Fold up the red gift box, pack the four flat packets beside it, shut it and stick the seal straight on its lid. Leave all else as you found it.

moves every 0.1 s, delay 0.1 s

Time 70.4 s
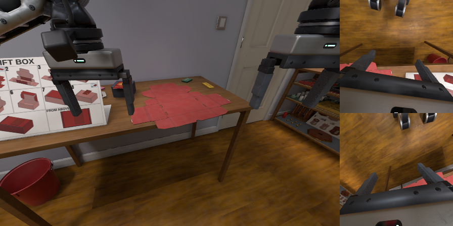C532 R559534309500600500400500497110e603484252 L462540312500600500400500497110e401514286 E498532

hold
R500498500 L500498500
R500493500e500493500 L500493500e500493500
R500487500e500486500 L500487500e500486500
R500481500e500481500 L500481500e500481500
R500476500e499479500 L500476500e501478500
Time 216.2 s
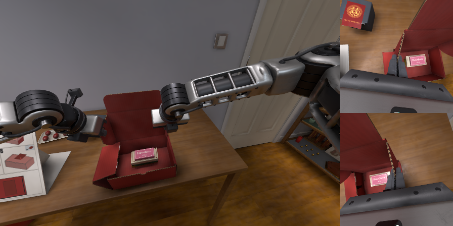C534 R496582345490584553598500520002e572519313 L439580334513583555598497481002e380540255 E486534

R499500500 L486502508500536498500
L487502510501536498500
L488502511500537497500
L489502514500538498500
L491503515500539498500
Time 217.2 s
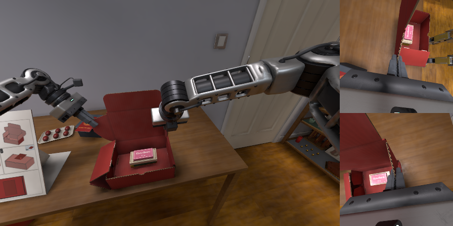C534 R496582345490586551598500520002e572519313 L429580347559581500506496400002e397541275 E486534

L500503500499503500500
L498498495499491500500
L491487489499480500500e458498468
L486479485499475500500e454494458
L486475482500475500500
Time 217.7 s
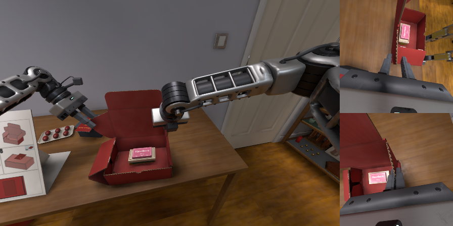C534 R496582345489585552598501520002e573519313 L427578346559581501508495400026e395539274 E486534

L492478483499475501500
L505491485497473502500
L517504487495471503500
L522508487495470503500
L522508487495470504500
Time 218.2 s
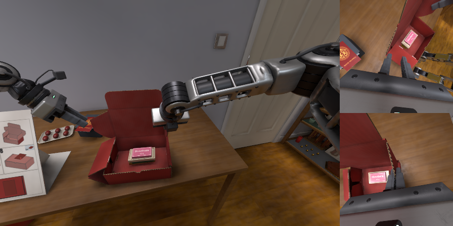C534 R496582345489585552598501520002e573519313 L426572338549583526555493417026e380536255 E486534

L522508487494470504500
L522509488494469503474
L523510491495469503500
L524512495495469504500
L526514498494469504500
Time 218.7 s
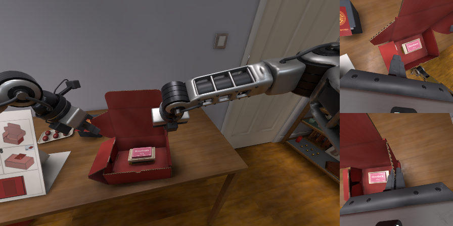C534 R496582345489585552598501520002e573519313 L437576332527589538589492455000e379533255 E486534

L527515499494469503500
L526514499495469503500e529494534
L523513498496473503500
L513507499497484502500
hold
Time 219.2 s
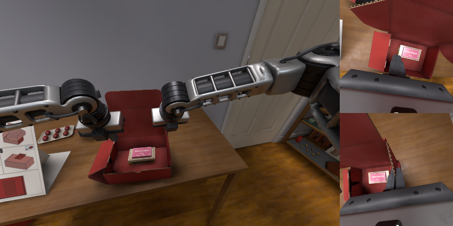C534 R496582345489585552598501520002e573519313 L452584330496593536599498515000e393530272 E486534

hold
hold
R498500500500500500500 L499520504500503500500
R497500500501500499500 L497541509500505500500
R496500500501500498500 L496550510500506500500
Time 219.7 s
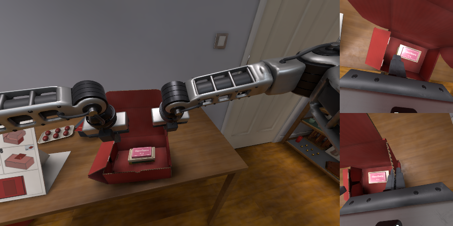C534 R496582345489585552598501520002e572519313 L453587331495594534598499518000e395531273 E486534

R497499499501500498500 L497549509500505500500
R498500499500500498500 L499549508
L501546507e508521504
L505529504
L510510502
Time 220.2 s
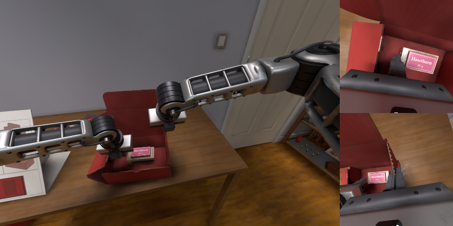C534 R495581345491585553598498520002e570519314 L452614336497594534599499512000e398545275 E486534

L516500502
L520498502
L511491499
L497482496500500499500
L490468493500501496500
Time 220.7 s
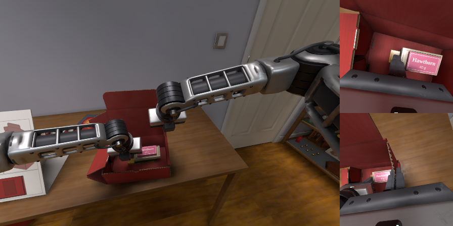C534 R495582345491585553598498520002e570519314 L459616337497594534599499512000e402546278 E486534

L487459492500503492530
L483461491500504489500
L479469491500505486540
L476478492500506484540
L474486492500506483540e472499463
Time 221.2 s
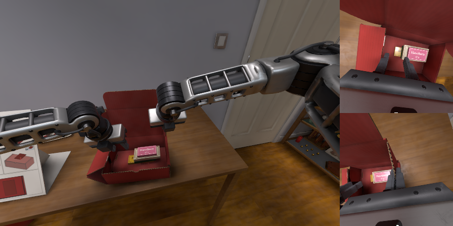C534 R495582345491585552598498520002e570519314 L451596332514593534598483506040e388539267 E486534

L472497492500505483500e476504463
L471504493500505483500e481512465
L470508493500506483500e486515469
L472511494500506483500
L482523496501505483500
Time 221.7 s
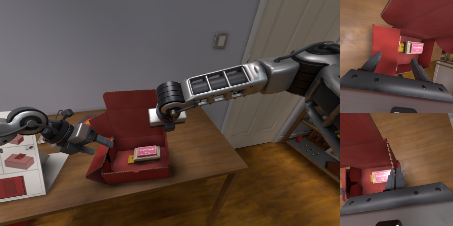C534 R495582345491585552598498520002e570519314 L436595328546583531588453496080e376543248 E486534

L493533498502505484500
L499524499502503490500
hold
L500500500
L500501500500500500500
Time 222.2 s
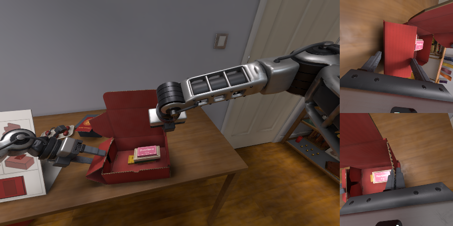C534 R495582345491585552598498520002e570519314 L431605327565571529575435490080e376552243 E486534

L500501500
hold
hold
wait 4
L513497504500502498500
L525495508500503497500
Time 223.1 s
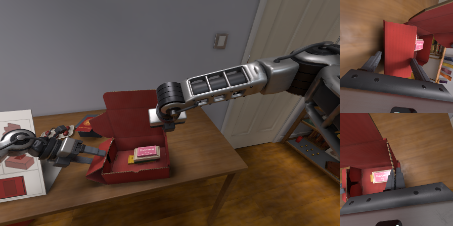C534 R495582345491585552598498520002e570519314 L431605327565571529575435490080e376552243 E486534

L530496509500501502500
L527498507500498508500
L520500505500496512500
L512503505499495516500
L506505505499495517500
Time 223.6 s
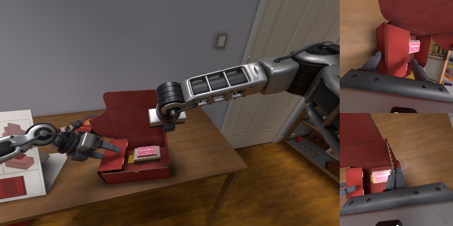C534 R495582345491585552598498520002e570519314 L444604330558576529581442491080e379550251 E486534

L505505505499495517500
L504505505499495517500e511485521
L503505505499494517500
L502506505499494518500
L501507505499495518500
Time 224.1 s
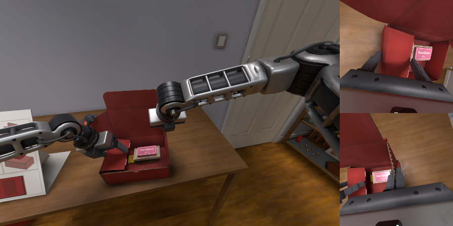C534 R495582345491585552598498520002e570519314 L446606333528591532596470500080e385543262 E486534

L501507504499495517500
L500508504499494516486
L498509503499496510500
R500501500 L495511502499499503490
L492515501500499500490
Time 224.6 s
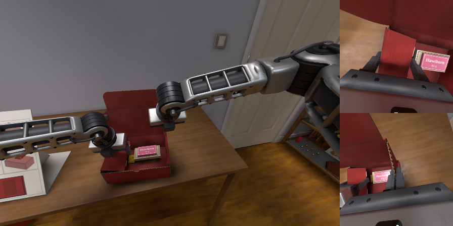C534 R495581345491584553598498520002e570519314 L447610335498595532600499509074e394540273 E486534

L492517501500499499490
L494517501500499499490
L493518500500499499490
L493514500500499499490
L494508500500500499461
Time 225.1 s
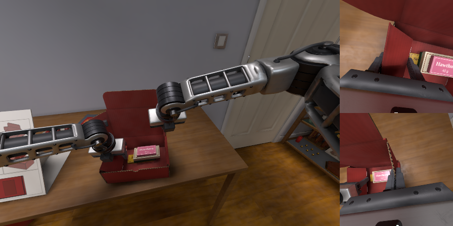C534 R494582345490585552598499520002e570519314 L443617335498595531600500509059e394544272 E486534

L494504499500500500500
L497502499500500499490
L496501499500500500490
L496500499500500500492
L498500499500500500495
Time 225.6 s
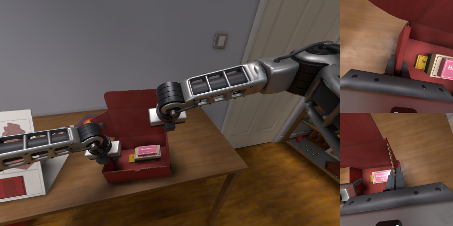C534 R495581345492584553598498519002e570519314 L440619335498595532600499510011e392545270 E486534

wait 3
L500500500
hold
hold
L500501500500500500504
L500502500
L500503500500500500497
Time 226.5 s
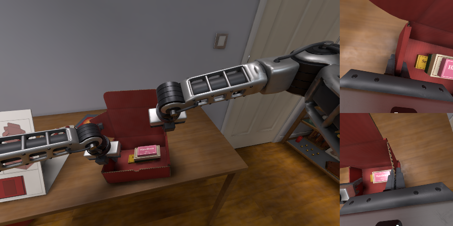C534 R495582345491585553598498519002e570519314 L439619335498595532600499509013e391545269 E486534

L500505500
L501507500
L501510500
L501512500
L501515500
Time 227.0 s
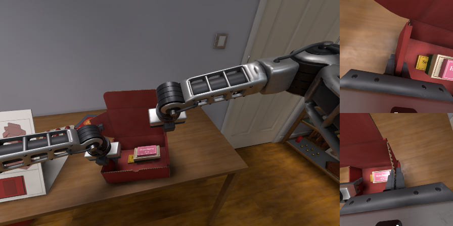C534 R495582345491584553598498520002e570519314 L439621335498595532600499509011e392546270 E486534

L501517500
L500519500
L500520500
L500520501501499500494
L500520501501499500489e503505502
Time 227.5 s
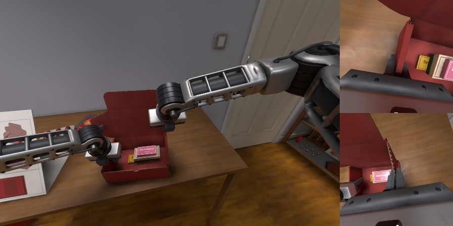C534 R494582345491584553598498520002e569519315 L439622335499595530600499509011e392546271 E486534

Le503505502
hold
hold
hold
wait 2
L501519502502500500514
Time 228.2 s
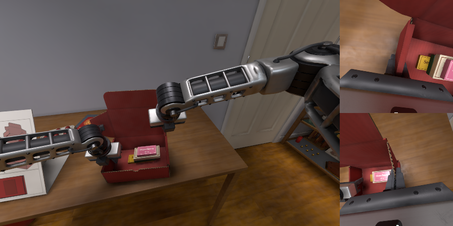C534 R495582345491584553598498519002e569519315 L439622335498596529600499509009e392545271 E486534

hold
L500518503504499501487
L499517505508498502500
L499515505509498502500
L500511505
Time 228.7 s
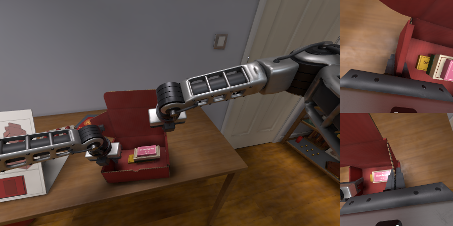C534 R495582345491584553598498519002e569519315 L439622336498595531600499509011e392545271 E486534

L500506504
L500501503
L500498503505500501518
L501497503
L500497502504499500500
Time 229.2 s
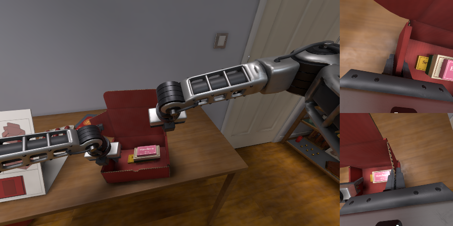C534 R495581345491585553598498519002e570519314 L439620335498594533600499509028e392545270 E486534

hold
L499499501
L500500501
hold
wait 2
L500491496
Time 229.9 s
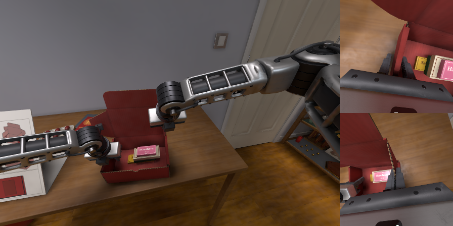C534 R495581345491585552598498520002e570519314 L439620336498593536599499510028e391545269 E486534

L500480492
L501467487
L501457484500503500512
L498451487498514500500
Re498500501 L496449492496525501500e488472484
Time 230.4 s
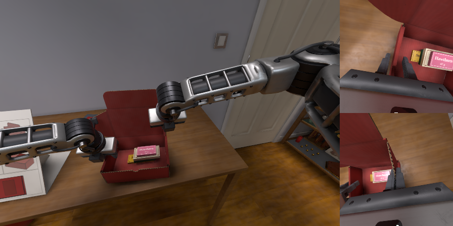C534 R495582345491585552598498520002e570519314 L440609332498593536600499509034e387538265 E486534

L494449498496531501500
L492451503496533502500
L489454509496533503500
L488457514497533503500
L488462518497532504500
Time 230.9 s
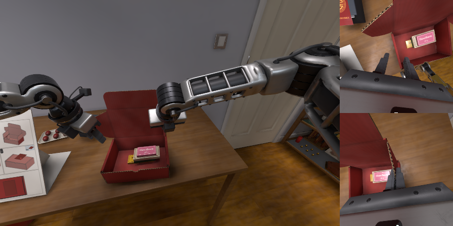C534 R495582345491585552598498520002e570520314 L436580330513595527590501456040e383527260 E486534

L487467521497532505500
L487473524496532505500
L487481526495532506500
L488491527495532507500
L489498525495529507500
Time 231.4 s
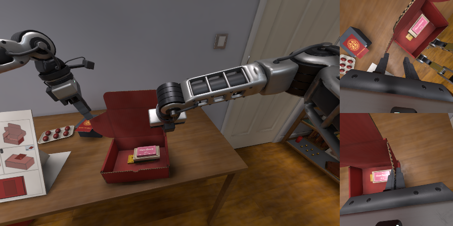C534 R495582345491585552598498520002e570520314 L429563342516598510549501413040e393521270 E486534

L493502516496518505500
L497502506
hold
hold
L501516501501500500495
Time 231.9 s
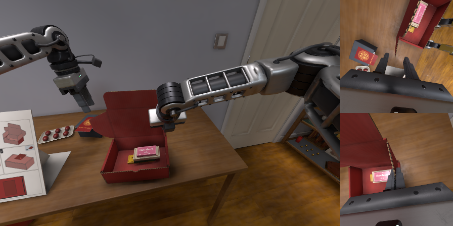C534 R495582345491585552598498520002e570520314 L426563349512599501523498403040e405521279 E486534

L502532501500499500500
L503539501
L503535502501499500477
L502522501
hold
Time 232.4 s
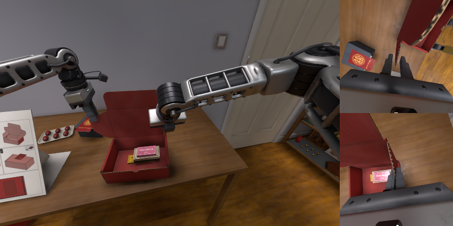C534 R494582345491585552598498520002e570520314 L428577349512599501524499403012e403527279 E486534

hold
L500500500500500500488
hold
L501500499500498500500
L502500496500492500500
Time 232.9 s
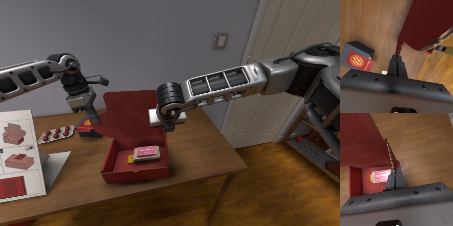C534 R494582345491585552598498520002e570520314 L428579350512599502524499403002e402528279 E486534

L503500493500483500500
L505500489500474500500
L507500487501467500500e486492488
L510500486501463500500e488491489
L512500487501461500500
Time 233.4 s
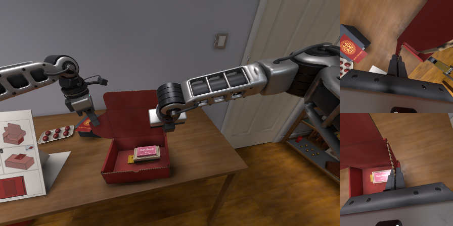C534 R495582345491584553598498520002e570520314 L430579345509599507558500419002e397526275 E486534

L514501489501461499500
R500500500499500499514 L515501491502460499500
R500500499499500499507 L516501493502462499500
R500500500498500499500 L515501496501464499500
R499499500495502499500 L513500498501466498500
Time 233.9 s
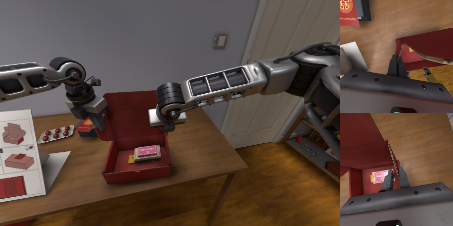C534 R495582345491584553598498519014e570519314 L437579339502599513598501478002e395523272 E486534

R498498499492504500500 L511500499501471498500
R497496498487506500500 L507500500501483498500
R496495498482509499500
R495495498480510499500
R494495497481509500500
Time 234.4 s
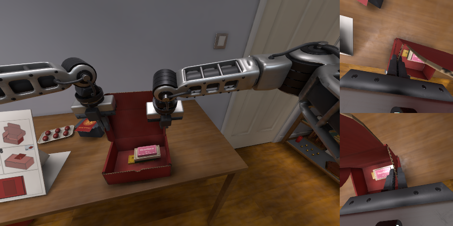C534 R494581344495592540599500512009e566519315 L441579339498599515598500518002e398522274 E486534

R496496498485507500500 L501500500500500499500
R497497499490505500492
R499498499495503500500
hold
hold
